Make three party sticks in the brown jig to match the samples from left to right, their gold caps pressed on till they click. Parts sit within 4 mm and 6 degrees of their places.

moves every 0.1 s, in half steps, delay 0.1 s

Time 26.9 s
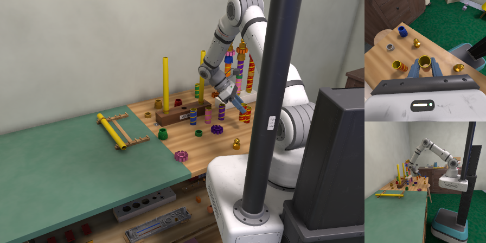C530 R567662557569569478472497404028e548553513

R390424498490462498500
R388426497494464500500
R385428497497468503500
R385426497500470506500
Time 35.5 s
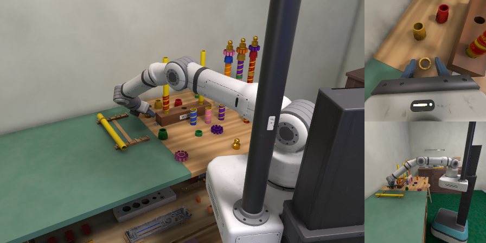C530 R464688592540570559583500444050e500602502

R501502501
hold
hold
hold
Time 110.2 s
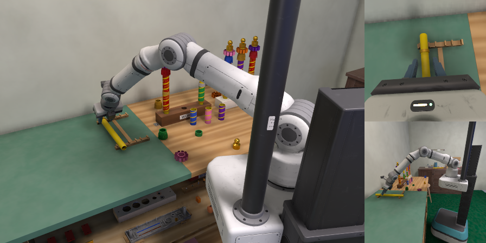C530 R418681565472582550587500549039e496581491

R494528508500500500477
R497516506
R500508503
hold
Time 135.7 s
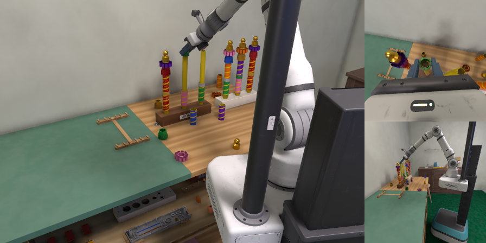C530 R504612591449570549569500572030e558525486

R500506500
R500520500
R500542500
R499568499
R500588500
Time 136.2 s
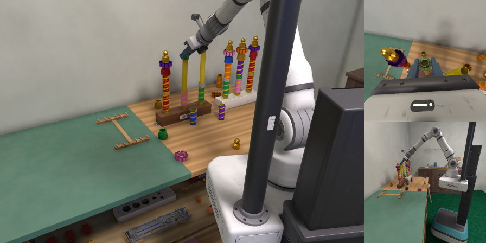C530 R504618591449570549569500573030e558527487

R500598500
R500600500
R499600499
R500596497
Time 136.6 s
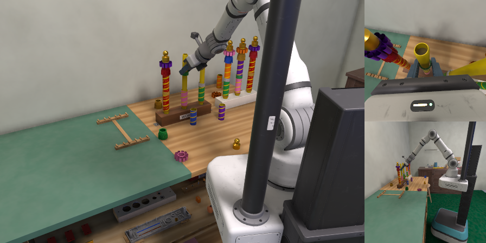C530 R504637591449570549569500573030e555533496

R500578500
R500558500
R500534500
R501518499500500500520
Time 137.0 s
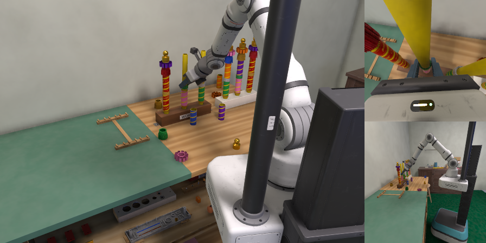C530 R504652591449570549569500573030e552541504

hold
hold
hold
hold
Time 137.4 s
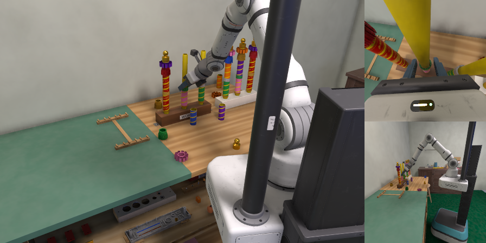C530 R504653591449570549569500573048e552542505

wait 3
R509498492
R523492481
R553488468499500501500
R581490463499498501497
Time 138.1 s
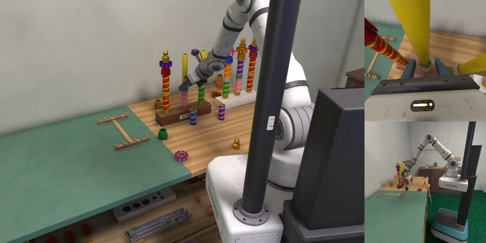C530 R506652590449570549569500573050e553540504

R612502472496494499500
R630516482496488496500
R639530491493484493500
R636540494492484491500
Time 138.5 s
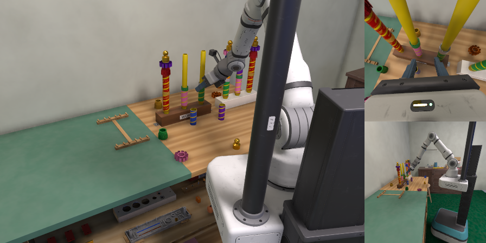C530 R527651584447572546566501575047e565536502

R615552498492484489500
R586564500493486487500
R547558502496490490500
R515544505
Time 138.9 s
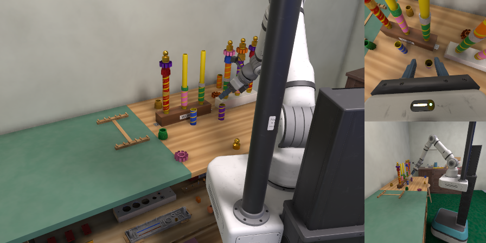C530 R550661583448577536557500582047e578541508

R500522503
R497510500
hold
hold
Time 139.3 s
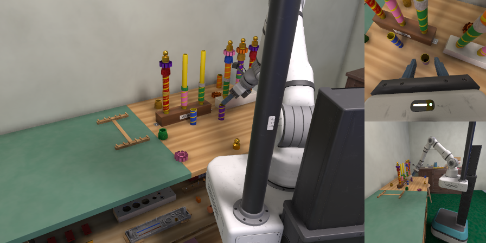C530 R552667584449579534555500583047e579545511

R500502500
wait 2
R493522504
R486542508
R481554512
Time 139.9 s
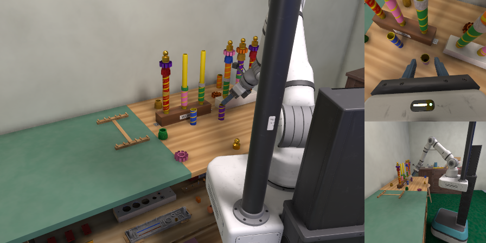C530 R552667584449579534555500583047e578546511

R483548511
R487538507
R491528506500500500477
R496516504
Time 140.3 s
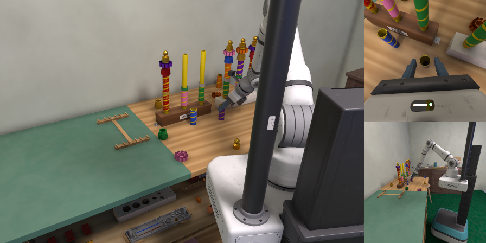C530 R548677586449579534555500583047e577553517

hold
R500502500
hold
hold
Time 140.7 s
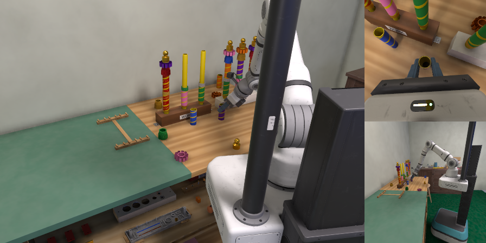C530 R548679587449579534555500583029e576554518

R500502500500500500493
R500502500500500500504
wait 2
R500490500
R499472499
R494442497
R489418494499500501500
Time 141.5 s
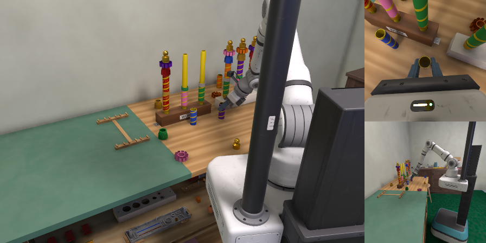C530 R548676587449579534555500583028e576552517

R476396490497502503500
R466384485496502504500
R459378481496502504500
R459378478497504503500
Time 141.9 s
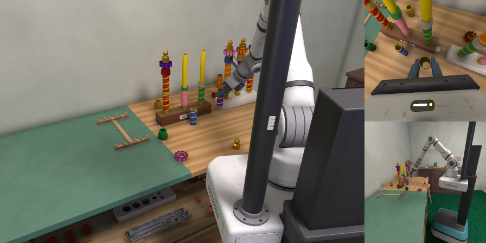C530 R543656585448579534556502583028e574540506

R459380478500504500500
R459380478503504500500
R459380481504504499500
R459382481504506496500
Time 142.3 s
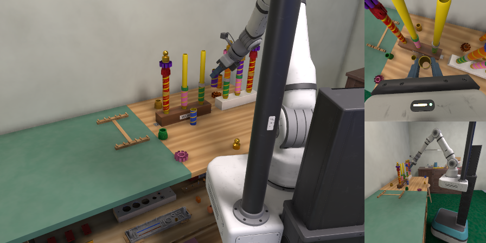C530 R534628580449578535559502581028e570524485

R454382484504508496500
R446388491501512496500
R441408502500514500500
R438432513499514501500
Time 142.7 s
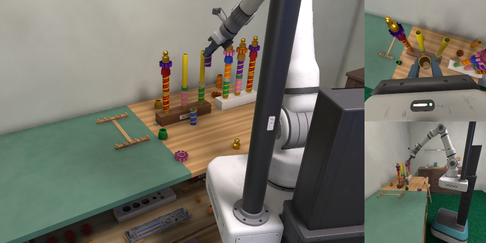C530 R526607577453579540563499577028e568518473

R449468519499510501500
R467494518499506501500
R484506512
hold
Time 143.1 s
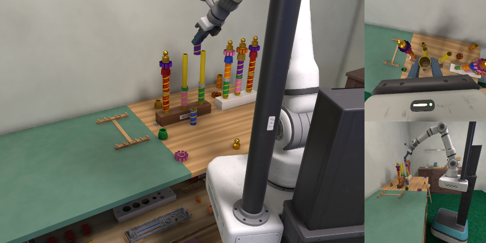C530 R516598580456579542569499573028e564518472

hold
hold
hold
R496504504
R487504510
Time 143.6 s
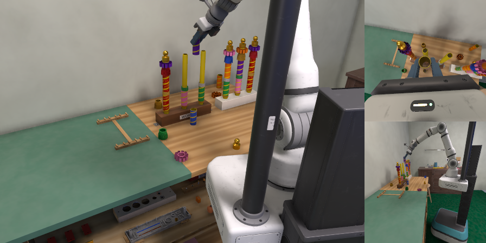C530 R515598581456579543569500572028e564518473

R476506521
R467506532
R461508538
R463508536
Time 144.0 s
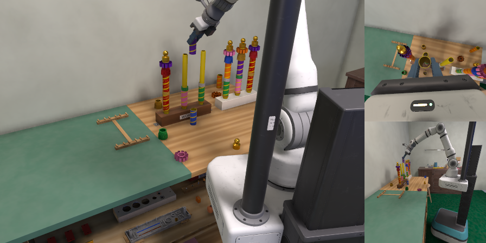C530 R511599585456579542569500572028e562520477

R471506525
R481504515
R493506507
R497512503
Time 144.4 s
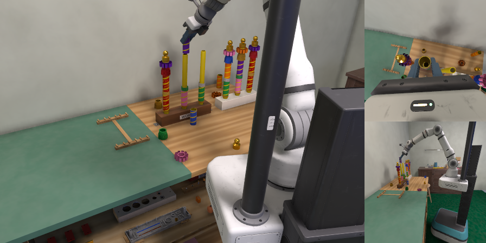C530 R505600591456579542569500572028e558524482

R500518500
R501518499
R501512499
hold
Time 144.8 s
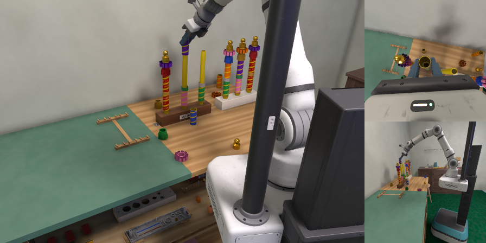C530 R504603591456579542569500572028e558524484

R500502500
hold
R500506500
R500520500
R500538500
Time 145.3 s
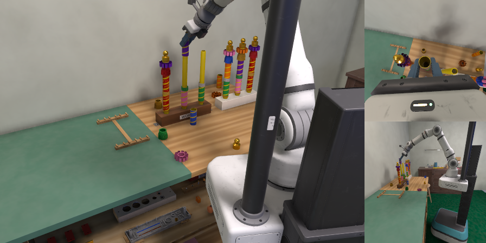C530 R504604591456579543569500572028e558524484

R500562500
R500578500
R500588500
R500588500
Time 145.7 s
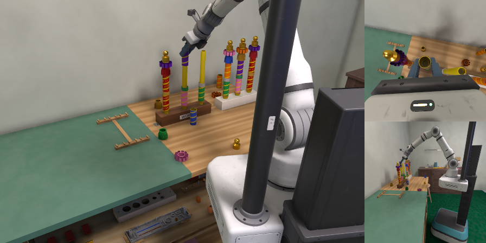C530 R504616591455579542569500572028e557527487

R501590499
R501586499
R501572499
R500552500
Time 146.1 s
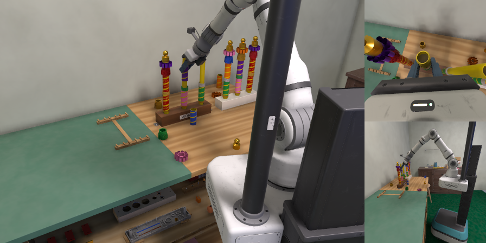C530 R504634591455579542569500572028e554532494

R500532500
R499516499500500500518
R499506499
hold
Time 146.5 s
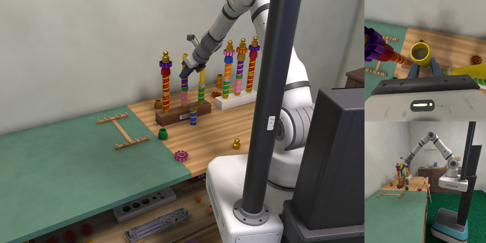C530 R504639591455579542569500572031e553535498

R501502499
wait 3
R500502500
hold
hold
R510496490
